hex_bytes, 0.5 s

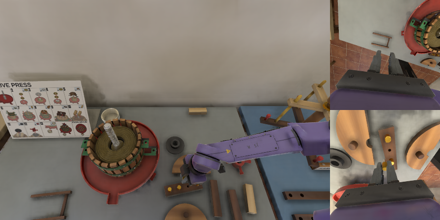R 80 668 177, -24 97 -4, 17 0 -99, 15. L -461 392 145, 0 100 0, 99 0 17, 24. Base. Head 0 52. Camera 754, 0 79 62, 100 0 0

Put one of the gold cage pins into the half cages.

47C45161885E81693FFFF800800800800800800BDF800800800800800
